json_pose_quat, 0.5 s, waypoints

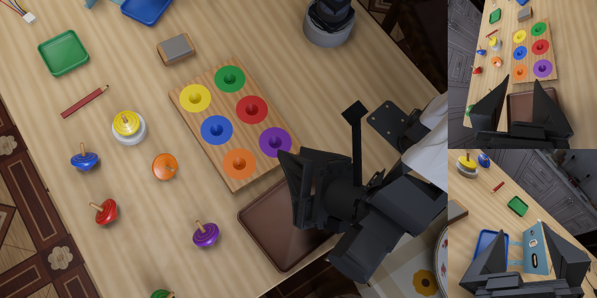R 264 -311 131, 91 2 -41, 32 -67 67, 75. L 294 185 133, 16 -77 -62, -79 28 -55, 49. Camera 534 305 813, -22 -27 -94, -76 65 -1
{"right": {"position": [0.264, -0.311, 0.131], "rotation": [0.212, 0.766, 0.348, 0.498], "gripper": 0.075}, "left": {"position": [0.294, 0.185, 0.133], "rotation": [0.125, 0.431, -0.790, 0.418], "gripper": 0.049}}

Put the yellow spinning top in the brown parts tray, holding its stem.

{"left": {"position": [0.340, 0.107, 0.135], "rotation": [-0.071, 0.106, -0.928, 0.349], "gripper": 0.042}}
